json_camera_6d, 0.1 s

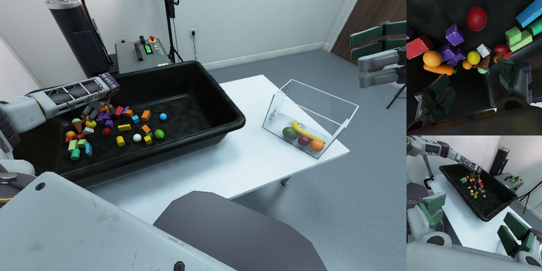R 284 -143 331, -78 9 62, 42 -65 63, 112. L -542 -121 873, -66 37 66, -21 75 -63, 96. Camera 705, 0 -66 -75
{"right": {"position": [0.284, -0.143, 0.331], "rotation": [-0.461, -0.752, -0.472, 0.422, -0.653, 0.629], "gripper": 0.112}, "left": {"position": [-0.542, -0.121, 0.873], "rotation": [0.724, 0.551, 0.415, -0.211, 0.750, -0.627], "gripper": 0.096}}

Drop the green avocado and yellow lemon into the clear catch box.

{"right": {"position": [0.284, -0.142, 0.331], "rotation": [-0.460, -0.751, -0.473, 0.422, -0.654, 0.628], "gripper": 0.112}, "left": {"position": [-0.558, -0.117, 0.878], "rotation": [0.705, 0.572, 0.419, -0.220, 0.738, -0.637], "gripper": 0.096}}
